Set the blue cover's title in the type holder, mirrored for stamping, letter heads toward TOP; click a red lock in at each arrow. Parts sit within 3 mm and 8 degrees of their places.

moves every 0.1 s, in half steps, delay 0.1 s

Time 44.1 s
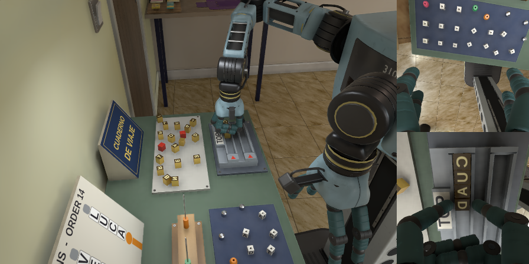C539 R520642428500600500600500509024t519480631i519520631m481481581r481512605e543564497 L549602317500600500478500597112t519566631i519434631m481434631r481566631e608555269

R474462505502470501500
R443470510506438502500
R412482515507410504500
R391494522509388505500e477490472
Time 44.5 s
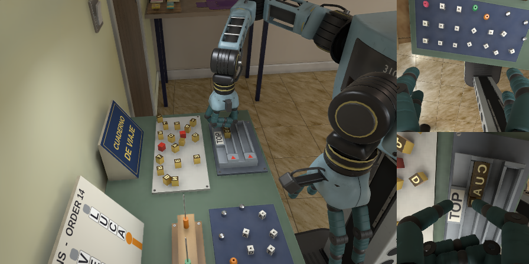C539 R511637429499600503592500539024t519480631i519520631m481481581r481512605e542562495 L549602317500600500478500597112t519566631i519434631m481434631r481566631e608555269

R382500525507378506500e477494472
R376504530506374508500e477500472
R373508535505374512500e482506478
R370522536502374513500
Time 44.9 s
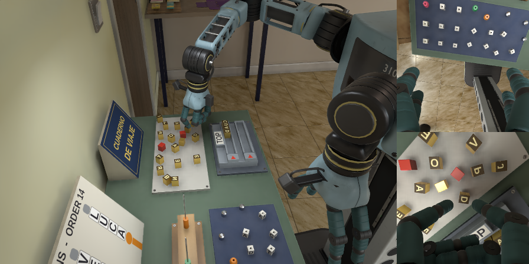C539 R489637434494600503542500591024t519480631i519520631m481481581r481512605e538562490 L549602317500600500478500597112t519566631i519434631m481434631r481566631e608555269

R374536537500382513500
R399542530501406511500
R431538521500436508500
R466524511500466506500
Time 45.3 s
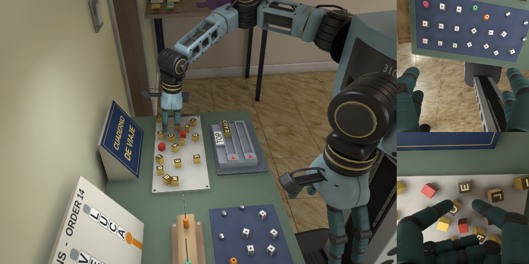C539 R471644439488599498483500599024t519480631i519520631m481481581r481512605e535566486 L549602317500600500478500597112t519566631i519434631m481434631r481566631e608555269

hold
hold
R501500502
hold
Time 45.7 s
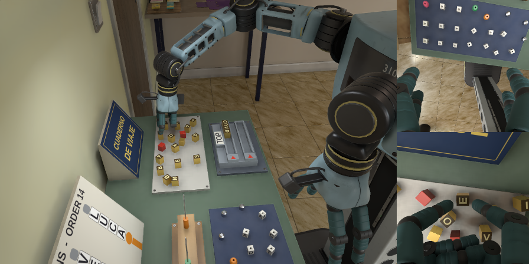C539 R469645440487599497477500597024t519480631i519520631m481481581r481512605e534567485 L549602317500600500478500597112t519566631i519434631m481434631r481566631e608555269

R502502501
R502510501
R502520501
R502526501500502500500
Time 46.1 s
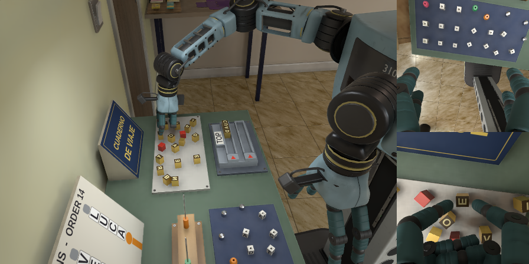C539 R469647440487599497477500597024t519480631i519520631m481481581r481512605e534568485 L549602317500600500478500597112t519566631i519434631m481434631r481566631e608555269

R502526501
hold
hold
hold
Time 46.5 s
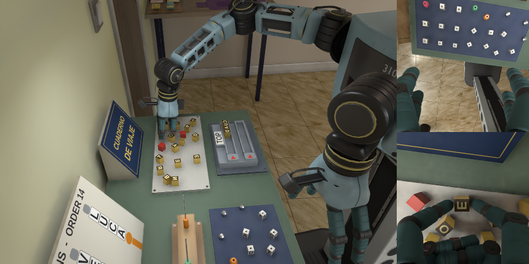C539 R468650440487599497478500598024t519480631i519520631m481481581r481512605e534569484 L549602317500600500478500597112t519566631i519434631m481434631r481566631e608555269

hold
Rt500505500i500496499
Ri500496499
Ri500496500
hold
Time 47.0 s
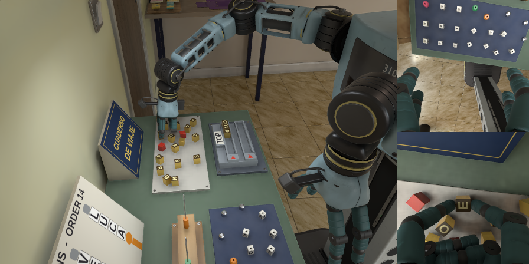C539 R469650440487599497478500598017t519484631i519517631m481481581r481512605e534569485 L549602317500600500478500597112t519566631i519434631m481434631r481566631e608555269

Rt500502500i500496500
Rt500503501i500494500
Ri500493499
Rt500504500i500492498
Rt500505498i500492497
Rt500505497i500491496
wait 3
R504488501
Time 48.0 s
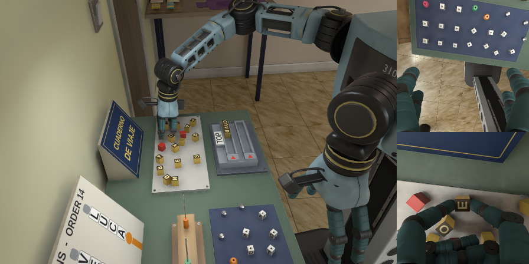C539 R469650440487599497478500598015t519484631i519515631m481481581r481512605e534569485 L549602317500600500478500597112t519566631i519434631m481434631r481566631e608555269

R506476500499498502500
R515456498499490502500
R534444498500476500500
R568442495500448500500
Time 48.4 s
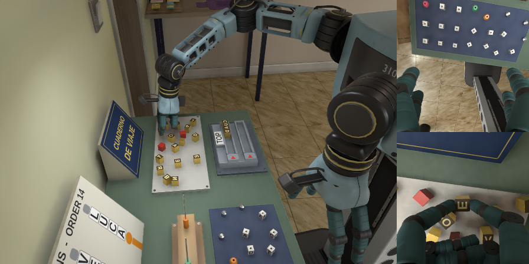C539 R471644439486599496473500596015t519484631i519515631m481481581r481512605e536567487 L549602317500600500478500597112t519566631i519434631m481434631r481566631e608555269

R600448494501422498500
R622466491501404498500e556488565
R631482487499398498500
R632494485499394498500
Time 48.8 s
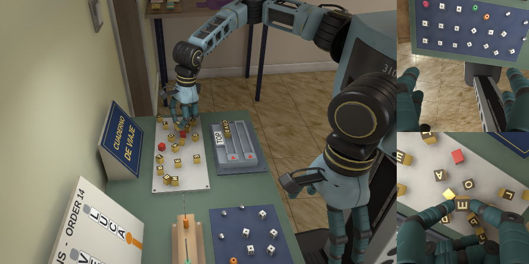C539 R489638438489599490429499571015t519484631i519515631m481481581r481512605e545565498 L549602317500600500478500597112t519566631i519434631m481434631r481566631e608555269

R629498482501394498500
R625500479501394498500
R620504477501400496500
R595504482501422496500
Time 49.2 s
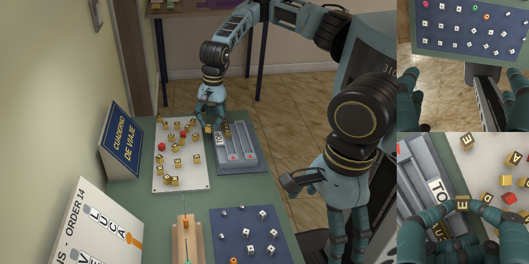C539 R511638434497599487401499516015t519484631i519515631m481481581r481512605e553567505 L549602317500600500478500597112t519566631i519434631m481434631r481566631e608555269

R567504487501446498500
R535502494499472498500
hold
hold
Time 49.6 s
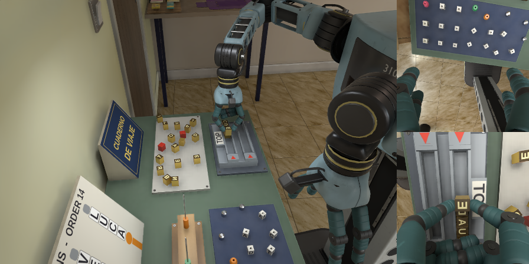C539 R519638433501599486400500491015t519484631i519515631m481481581r481512605e554568506 L549602317500600500478500597112t519566631i519434631m481434631r481566631e608555269

hold
R502506501
R503514503
R503522505
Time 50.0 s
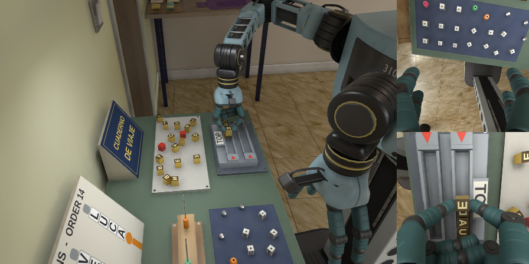C539 R519639433502599486400500491015t519484631i519515631m481481581r481512605e554568506 L549602317500600500478500597112t519566631i519434631m481434631r481566631e608555269

R502524507
R501524504e497498497
R501520502
R502512501
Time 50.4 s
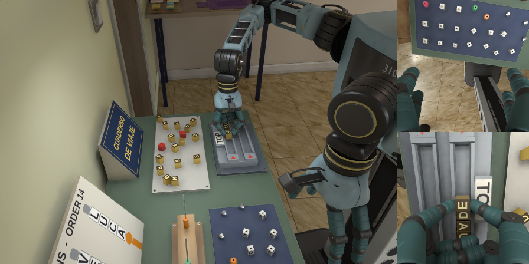C539 R519644433502599486400500491015t519484631i519515631m481481581r481512605e554569506 L549602317500600500478500597112t519566631i519434631m481434631r481566631e608555269

hold
hold
hold
Rt500493500i500505500
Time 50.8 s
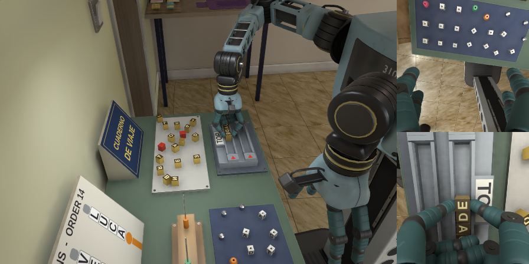C539 R519644434502599486400500492015t519484631i519515631m481481581r481512605e554569506 L549602317500600500478500597112t519566631i519434631m481434631r481566631e608555269

Rt500489499i500508500
Rt500486499i500509500
Rt500496500i500504500
Rt500504500i500499500
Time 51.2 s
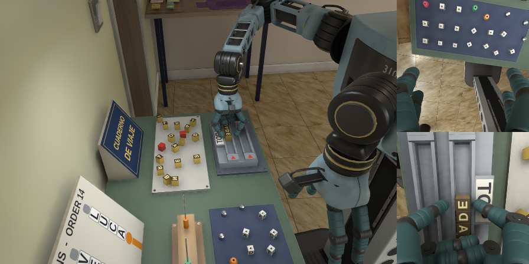C539 R519644434502599486400500492035t519472630i519523631m481481581r481512605e554569506 L549602317500600500478500597112t519566631i519434631m481434631r481566631e608555269

Rt500508501i500497500
Ri500497500
hold
hold
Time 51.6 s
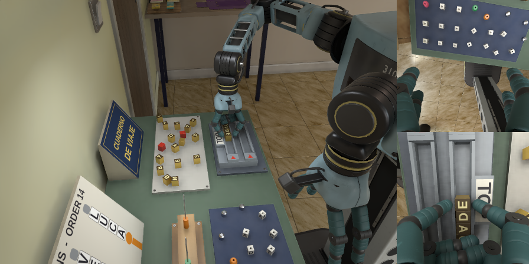C539 R519644434502599486400500492024t519480631i519520631m481481581r481512605e554569506 L549602317500600500478500597112t519566631i519434631m481434631r481566631e608555269

hold
R502492501
R502484501
R502478501
R499476498
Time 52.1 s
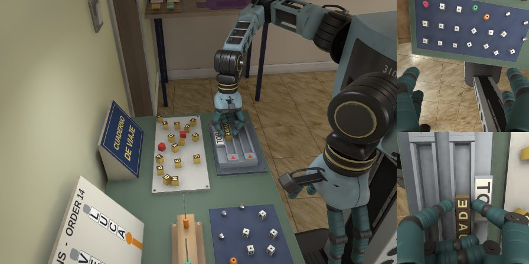C539 R519642434501599486400500492024t519480631i519520631m481481581r481512605e554568506 L549602317500600500478500597112t519566631i519434631m481434631r481566631e608555269

R481484488502498501500
R459490475504498501500
R426496455506496500500
R400498437508494500500
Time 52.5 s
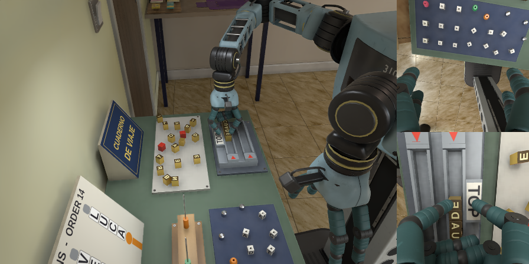C539 R513640430502599488400500490024t519480631i519520631m481481581r481512605e548566501 L549601318500600500478500597112t519566631i519434631m481434631r481566631e608555269

R383498423508492502500
R378498420510492503500e415488381
R376496419509492505500e424498371
R377496422509492505500e436502364
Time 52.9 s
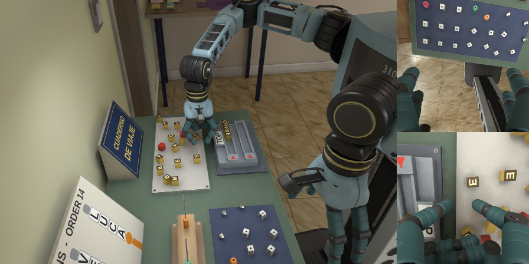C539 R492640417502600494401502486024t519480631i519520631m481481581r481512605e532564481 L549602317500600500478500597112t519566631i519434631m481434631r481566631e608555269

R379506422507492504500
R384516426507492504500
R409524441507494506500
R439526461505496506500
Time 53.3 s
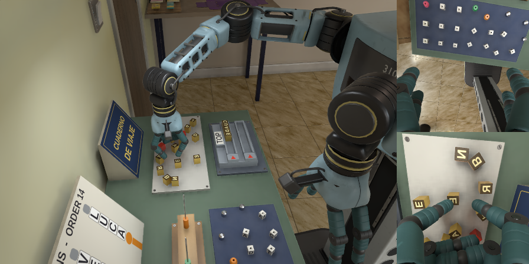C539 R472642404502600499402502481024t519480631i519520631m481481581r481512605e525569456 L549602317500600500478500597112t519566631i519434631m481434631r481566631e608555269

R470516483
hold
hold
hold
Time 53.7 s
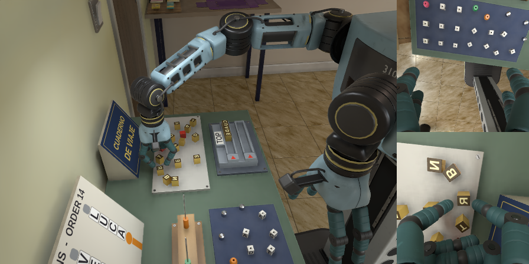C539 R468645401501600500402501480024t519480631i519520631m481481581r481512605e524572450 L549602317500600500478500597112t519566631i519434631m481434631r481566631e608555269

R501500502
hold
hold
hold
R501500502
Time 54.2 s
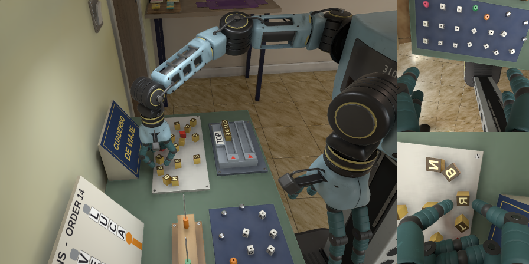C539 R468645401500600500402500480024t519480631i519520631m481481581r481512605e524572450 L549602317500600500478500597112t519566631i519434631m481434631r481566631e608555269

hold
R501500502
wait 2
R503510503
R503520505
R503526505
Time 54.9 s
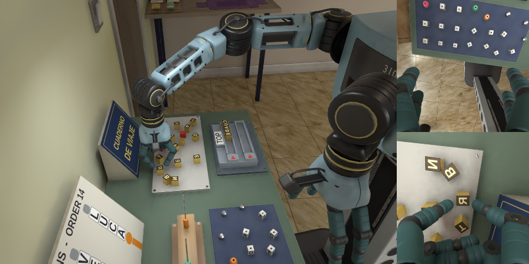C539 R468646402500600500402500480024t519480631i519520631m481481581r481512605e524573450 L549602317500600500478500597112t519566631i519434631m481434631r481566631e608555269

R501524502
hold
hold
R504500501
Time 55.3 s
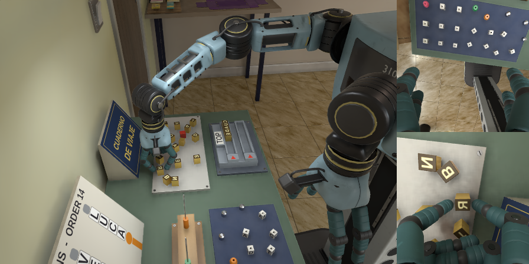C539 R467650402500600500402500480024t519480631i519520631m481481581r481512605e524574449 L549602317500600500478500597112t519566631i519434631m481434631r481566631e608555269

hold
hold
Rt500505500i500496500
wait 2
Ri500497499
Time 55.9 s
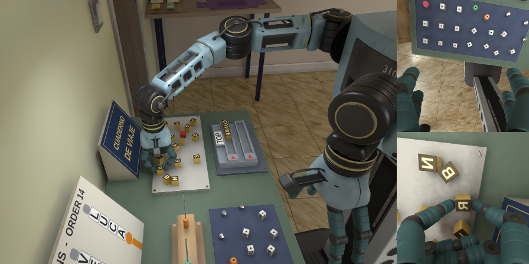C539 R468650402500600500402500480017t519484632i519517631m481481581r481512605e524574449 L549602317500600500478500597112t519566631i519434631m481434631r481566631e608555269

Rt500502499i500496499
Rt500503498i500494499
Rt500504498i500493499
Ri500492498
Rt500504499i500492498
